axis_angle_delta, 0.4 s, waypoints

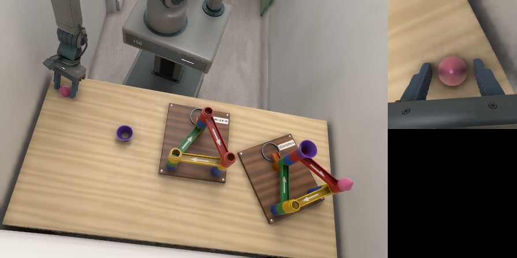R 421 -243 779, 48 -8 -88, -17 -99 0, 56. Base. Camera 818 200 1769, -40 4 -92, -30 94 17

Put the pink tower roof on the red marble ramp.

position: 0.0 0.0 0.0; gripper: 3.1
